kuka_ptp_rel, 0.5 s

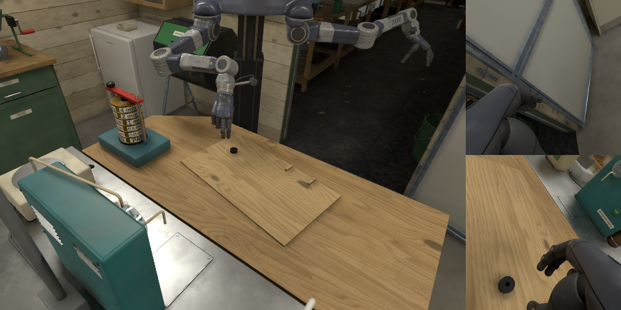R joints 29 76 -83 89 43 -80 64, 579 -96 984, 0 0 -100, 100 -8 0, 44, tips 15 17 124, 24 76 125, 6 77 126, -10 40 66, -21 39 60. L joints 84 91 77 38 -53 -73 -49, 5 855 1069, 0 0 -100, -27 -96 0, 96, tips 15 12 123, 21 -106 124, 4 -106 125, -13 -107 122, -28 -104 102. Torso joints 605. Base. Camera 1525 -70 1593, -79 0 -61, -2 100 2

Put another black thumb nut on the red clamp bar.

R: PTP_REL {A1 -3.72, A2 -3.93, A3 -2.68, A4 -4.35, A5 -3.75, A6 4.76, A7 -0.55}
L: PTP_REL {A1 0.04, A2 -0.02, A3 0.00, A4 -0.11, A5 -0.01, A6 0.05, A7 0.05}
